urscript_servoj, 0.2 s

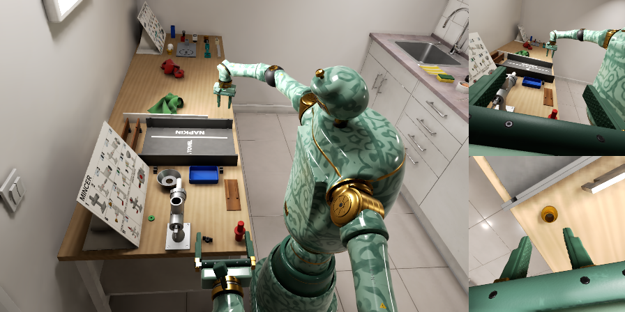R joints 88 76 -102 42 -103 90 -140, 375 -723 916, -2 -1 -100, 98 -20 -2, 46. L joints 34 85 -36 105 -27 81 -121, 397 281 1146, 6 -100 0, -100 -6 0, 110. Torso joints 334. Base. Camera 439 743 1811, -8 -76 -65, -100 3 8
servoj([1.5441, 1.3216, -1.7821, 0.7353, -1.8055, 1.5711, -2.4406]) # right
rq_move(149) # right
servoj([0.5927, 1.4820, -0.6200, 1.8387, -0.4743, 1.4122, -2.1057]) # left
rq_move(0) # left
set_torso([0.334])
set_base([0.000, 0.000, 0.0000])

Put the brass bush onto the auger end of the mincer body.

servoj([1.4702, 1.3526, -1.6470, 0.7766, -1.8650, 1.5835, -2.4283]) # right
servoj([0.5061, 1.5043, -0.5396, 1.8588, -0.4543, 1.4085, -2.1348]) # left
set_torso([0.316])
set_base([0.000, 0.000, -0.0003])
